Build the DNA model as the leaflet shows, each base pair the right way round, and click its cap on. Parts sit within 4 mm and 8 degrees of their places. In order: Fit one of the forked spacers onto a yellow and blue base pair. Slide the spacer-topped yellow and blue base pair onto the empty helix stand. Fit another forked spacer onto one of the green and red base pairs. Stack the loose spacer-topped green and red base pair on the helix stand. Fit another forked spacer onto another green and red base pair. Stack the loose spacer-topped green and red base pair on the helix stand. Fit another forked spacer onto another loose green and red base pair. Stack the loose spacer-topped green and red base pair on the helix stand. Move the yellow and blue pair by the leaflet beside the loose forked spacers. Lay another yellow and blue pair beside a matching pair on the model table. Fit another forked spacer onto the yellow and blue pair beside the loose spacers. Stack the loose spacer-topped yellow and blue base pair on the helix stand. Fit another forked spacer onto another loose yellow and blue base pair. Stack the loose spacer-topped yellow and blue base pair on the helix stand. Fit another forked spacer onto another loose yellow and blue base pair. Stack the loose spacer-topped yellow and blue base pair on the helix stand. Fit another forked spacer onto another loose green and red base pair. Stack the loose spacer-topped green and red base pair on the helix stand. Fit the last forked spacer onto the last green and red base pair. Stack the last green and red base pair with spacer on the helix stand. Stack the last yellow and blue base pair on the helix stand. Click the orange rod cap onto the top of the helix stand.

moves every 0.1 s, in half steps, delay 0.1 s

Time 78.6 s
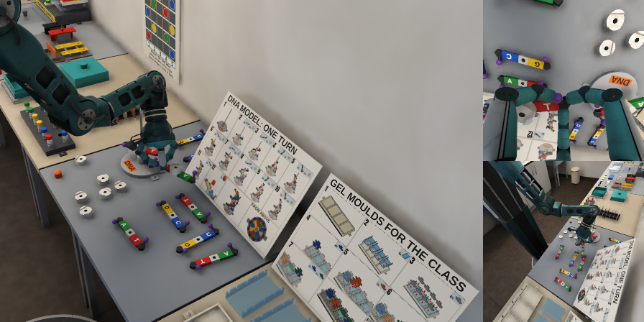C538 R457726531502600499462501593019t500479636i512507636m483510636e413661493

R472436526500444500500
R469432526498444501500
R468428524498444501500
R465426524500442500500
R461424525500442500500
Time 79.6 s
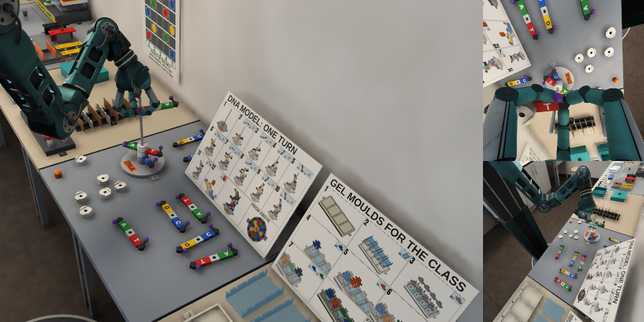C538 R439691545502600500401502516019t500479636i512507636m483510636e402664492

R466478528501464502500
R475488521500474500500
R483498514500482500500
R492508509501490502500
R495514504
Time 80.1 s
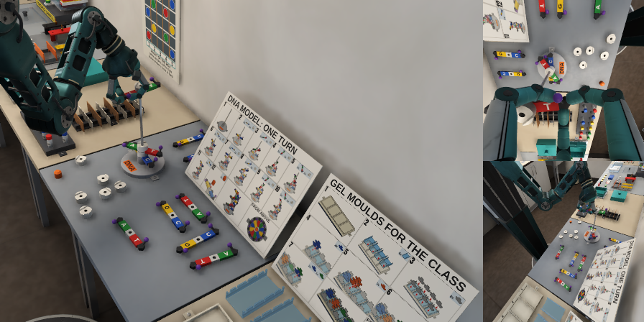C538 R431686552502600501401502487019t500479636i512507636m483510636e400663494

R498510501500498500500
R500504500
Rm507496495
hold
hold
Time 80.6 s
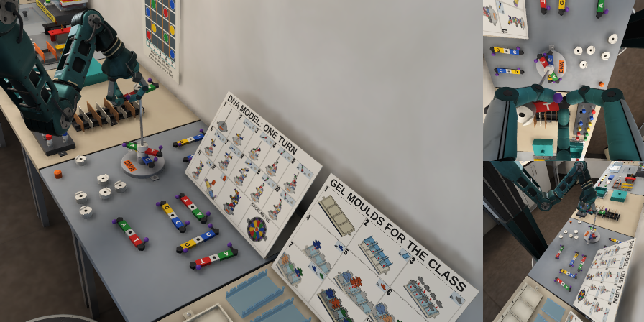C538 R430688552501600501401501484019t500479636i512507636m483510636e400664494

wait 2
R502504499
R502508499
R500510500
R501510502498500501500
R501508502
